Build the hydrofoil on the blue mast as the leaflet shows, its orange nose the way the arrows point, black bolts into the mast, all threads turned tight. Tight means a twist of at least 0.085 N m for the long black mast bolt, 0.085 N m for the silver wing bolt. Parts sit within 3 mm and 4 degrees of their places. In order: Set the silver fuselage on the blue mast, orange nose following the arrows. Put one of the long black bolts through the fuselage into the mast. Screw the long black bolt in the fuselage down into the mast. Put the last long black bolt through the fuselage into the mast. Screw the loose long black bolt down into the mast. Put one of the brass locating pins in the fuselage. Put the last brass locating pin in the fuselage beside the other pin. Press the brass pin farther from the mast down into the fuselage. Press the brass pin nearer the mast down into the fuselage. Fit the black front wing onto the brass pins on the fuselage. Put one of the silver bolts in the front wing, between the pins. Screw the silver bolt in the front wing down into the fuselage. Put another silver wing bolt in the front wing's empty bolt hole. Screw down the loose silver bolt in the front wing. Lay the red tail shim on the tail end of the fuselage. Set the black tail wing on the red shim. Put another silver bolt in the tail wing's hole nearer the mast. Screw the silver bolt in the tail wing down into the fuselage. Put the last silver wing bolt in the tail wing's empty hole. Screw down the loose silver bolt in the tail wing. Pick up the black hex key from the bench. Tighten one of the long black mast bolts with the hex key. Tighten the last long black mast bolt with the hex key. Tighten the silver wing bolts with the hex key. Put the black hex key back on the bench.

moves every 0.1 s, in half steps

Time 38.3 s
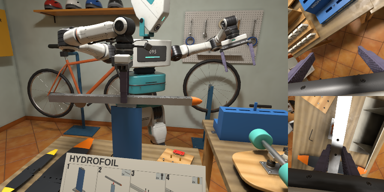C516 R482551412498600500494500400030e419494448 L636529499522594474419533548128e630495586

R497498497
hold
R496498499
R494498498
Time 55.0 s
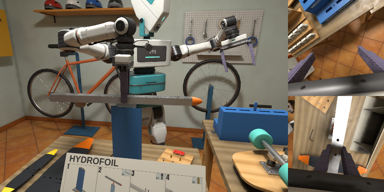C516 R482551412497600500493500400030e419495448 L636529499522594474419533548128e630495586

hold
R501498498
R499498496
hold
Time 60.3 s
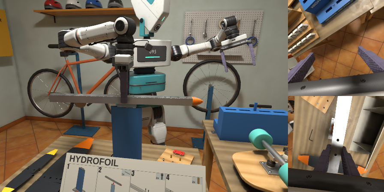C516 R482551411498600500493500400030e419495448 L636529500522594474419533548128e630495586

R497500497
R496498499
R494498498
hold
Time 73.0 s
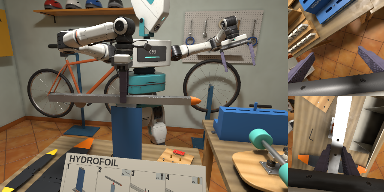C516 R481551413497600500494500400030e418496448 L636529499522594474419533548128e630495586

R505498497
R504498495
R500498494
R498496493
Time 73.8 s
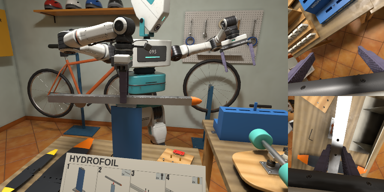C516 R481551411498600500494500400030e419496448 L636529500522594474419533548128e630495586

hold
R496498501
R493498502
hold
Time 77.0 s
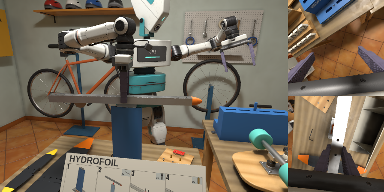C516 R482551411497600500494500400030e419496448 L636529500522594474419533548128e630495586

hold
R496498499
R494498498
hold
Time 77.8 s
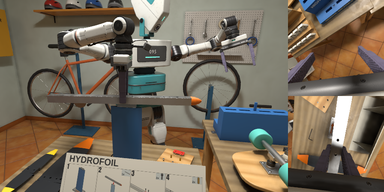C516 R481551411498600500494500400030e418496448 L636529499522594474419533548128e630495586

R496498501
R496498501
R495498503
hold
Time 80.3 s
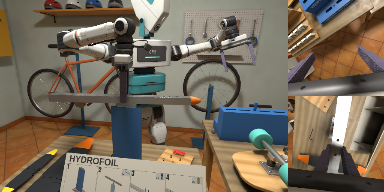C516 R481551413497600500494500400030e418496448 L636529499522594474419533548128e630495586

hold
R505498497
hold
R503498497
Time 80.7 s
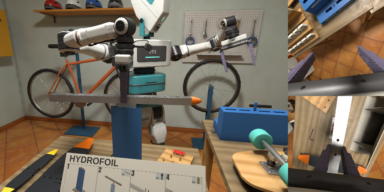C516 R482551413497600500494500400030e419496448 L636529499522594474419533548128e630495586

R503496497
hold
R501498496
hold
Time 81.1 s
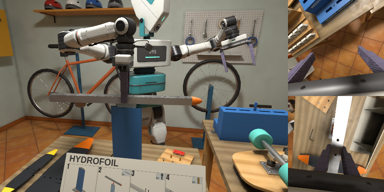C516 R482551412497600500494500400030e419496448 L636529499522594474419533548128e630495586

R499498496
hold
R499498496
R497498495
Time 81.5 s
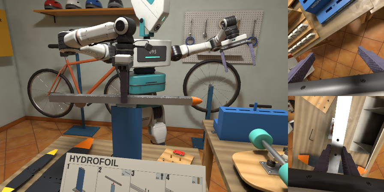C516 R482551412497600500494500400030e419496448 L636529499522594474419533548128e630495586

R497500497
hold
R496498499
hold
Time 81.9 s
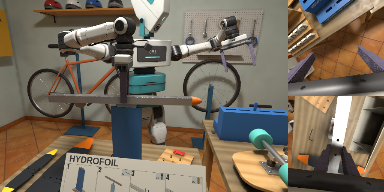C516 R482551411497600500494500400030e419496448 L636529499522594474419533548128e630495586

R494498498
R494498498
hold
R496498501
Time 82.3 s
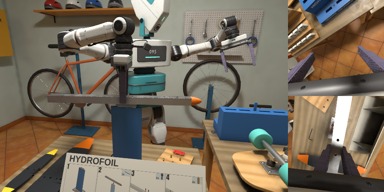C516 R481551411498600500494500400030e419497448 L636529499522594474419533548128e630495586

hold
hold
R496498501
hold
R495498503
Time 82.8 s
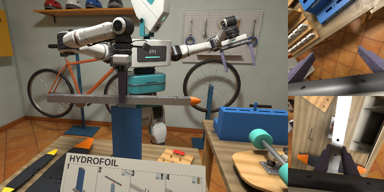C516 R481551411498600500494500400030e418497448 L636529499522594474419533548128e630495586

R497498503
R497498503
R498498506
R500498506
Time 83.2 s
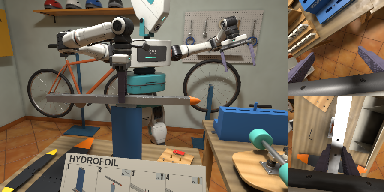C516 R480551412498600500494500400030e417497448 L636529499522594474419533548128e630495586

hold
R505498505
hold
R507496506
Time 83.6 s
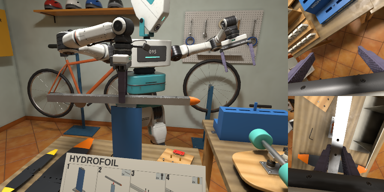C516 R480551412497600500494500400030e417497448 L636529499522594474419533548128e630495586

R505496505
R505498504
R506498500
R507498496
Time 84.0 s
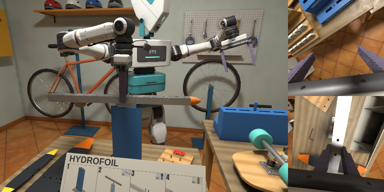C516 R481551413497600500494500400030e418497448 L636529499522594474419533548128e630495586

R504496495
R499498496501502498500
R499496498500506500500
R497498497498502499500
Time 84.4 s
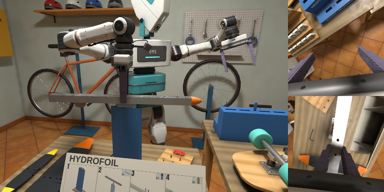C516 R481551412498600501492500400030e419497448 L636529499522594474419533548128e630495586

R496498499498494499500
R496498499500492500500
hold
R498498499500504500500
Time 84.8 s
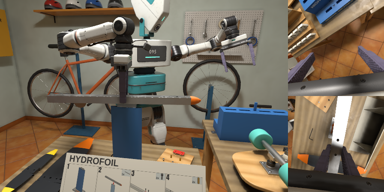C516 R481551412498600501496501400030e418497448 L636529499522594474419533548128e630495586

R498498501498508499500
hold
R499498502500496500500
R501498502502492501500
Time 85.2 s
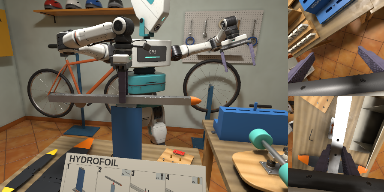C516 R481551412498600500493500400030e418497448 L636529499522594474419533548128e630495586

R501498504
R499498502500502500500
R501498502500506500500
R501498502500506500500
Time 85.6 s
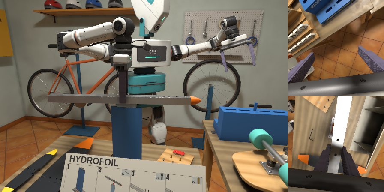C516 R481551412498600500493500400030e418497448 L636529499522594474419533548128e630495586

R501498502500500500500
R503498503500492500500
R504498501
R504498499501500502500
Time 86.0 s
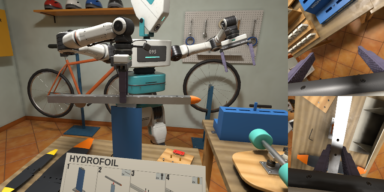C516 R481551412498600500496500400030e418497448 L636529499522594474419533548128e630495586

R504498499502506501500
R502498499500506500500
R502498499
hold
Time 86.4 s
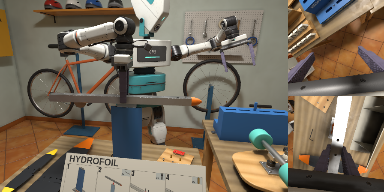C516 R481551412497600500492500400030e419497448 L636529499522594474419533548128e630495586

hold
R502500499501498498500
R502504499
R501510498498498499500
R501514498
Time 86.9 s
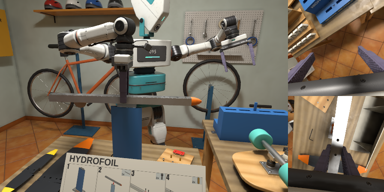C516 R481551412497600500493499400030e419497448 L636529500522594474419533548128e630495586

R501518498501498498500
R501522498
R501528498
R501496498500500500500
hold
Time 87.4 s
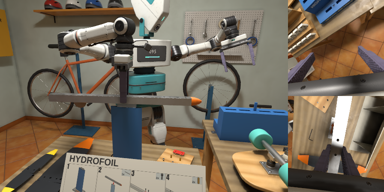C516 R481551412497600500493499400030e419497448 L636529500522594474419533548128e630495586

hold
hold
hold
hold
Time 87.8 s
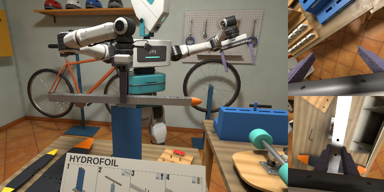C516 R482551412497600500493499400030e419497448 L636529499522594474419533548128e630495586

hold
R499490502500498500500
R499484502
R500472500500500500500
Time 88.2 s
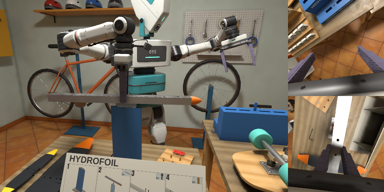C516 R481550412498600500494500400030e418497448 L636529499522594474419533548128e630495586

R499464504
R490472522501498498500
R479486540499496496500
R473494544499496496500
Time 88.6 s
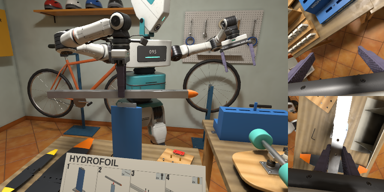C516 R478547417500600500496500400030e414497450 L636529499522594474419533548128e630495586

R479494540
R489494524
R498494508500500500500
R500492500500500500500
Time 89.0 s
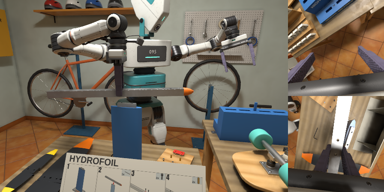C516 R476547421501600500496500400030e409498452 L636529499522594474419533548128e630495586

hold
R500494500
R507494490499504502500
R513496477501508502500
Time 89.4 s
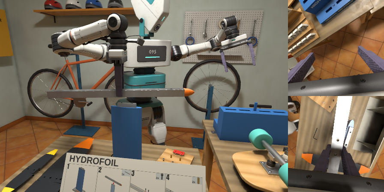C516 R477547420501600500494500400030e410498452 L636529499522594474419533548128e630495586

R518498466501512504500
R519502462499512504500
R514504471499510502500
R509506484
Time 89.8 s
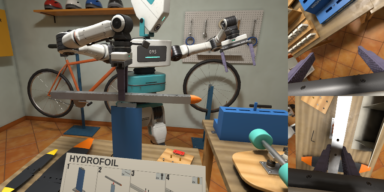C516 R480549412499600501486501401030e417497448 L636529499522594474419533548128e630495586

R504504495498502501500
R502500501
hold
hold
hold
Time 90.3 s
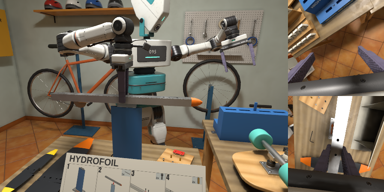C516 R481551412498600500486500401030e418498448 L636529499522594474419533548128e630495586

R499494502502500501500
R499498502
R499502502
R499504502
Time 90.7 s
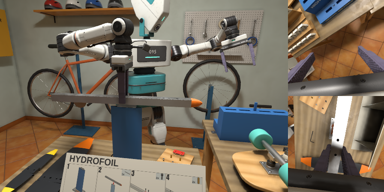C516 R481552412499600501486501401030e418498448 L636529499522594474419533548128e630495586

R499504502
R499504502
R499504502
R499504502
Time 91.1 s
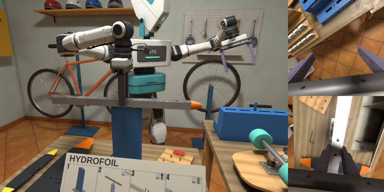C516 R481554412499600501486500401030e417499448 L636529499522594474419533548128e630495586

R499504502e498498501
R499504502e498498501
R499506502e498500501
R499506502e495502503
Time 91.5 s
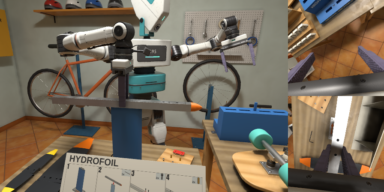C516 R481555412498600500486500401030e417499448 L636529500522594474419533548128e630495586

Re495502503
hold
hold
R500494500500500500500
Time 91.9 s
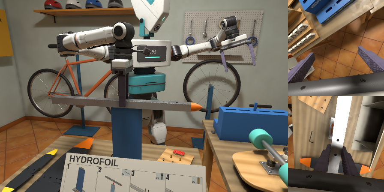C516 R481555412498600500486500401030e418499448 L636529500522594474419533548128e630495586

hold
hold
hold
R499492502
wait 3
R500500500500500500520
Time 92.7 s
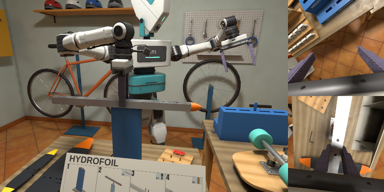C516 R481555412498600500486500401030e417499448 L636529499522594474419533548128e630495586

hold
hold
hold
hold
hold
